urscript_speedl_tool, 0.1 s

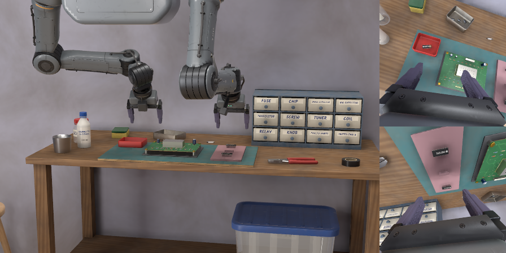R 155 375 2004, 10 86 50, -98 1 17, 94. L -161 362 2041, 4 83 56, 100 0 -7, 94. Base. Camera 1260, 0 19 98, 100 0 0

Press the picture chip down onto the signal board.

halt
